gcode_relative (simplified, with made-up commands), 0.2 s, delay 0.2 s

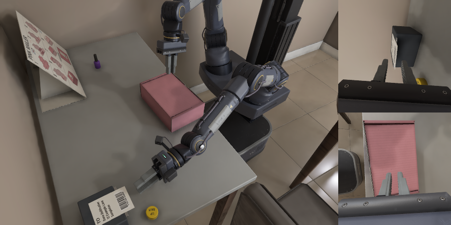R 519 27 167, 22 27 -94, 97 -2 22, 13. L 854 358 84, 99 10 -14, -14 2 -99, 30. Base. Camera 977 693 800, -38 -56 -74, -83 56 1

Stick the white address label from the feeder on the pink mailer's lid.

T1 G91 G1 X30.0 Y16.5 Z0.5 A1.4 B-0.8 C-1.2 S12.6
